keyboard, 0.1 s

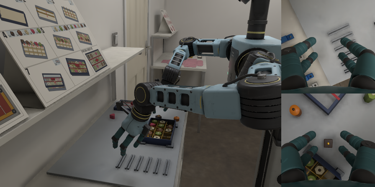R 93 470 1171, -20 90 38, 89 0 46, 48, tips 19 -32 131, 19 32 131, -19 32 131, -19 -31 131. L -45 421 717, -33 91 27, 62 -1 79, 48, tips 19 32 131, 19 -32 131, -19 -32 131, -19 32 131. Base. Camera 1364, 0 32 95, 100 -1 0

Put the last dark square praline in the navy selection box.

R> f1 x1
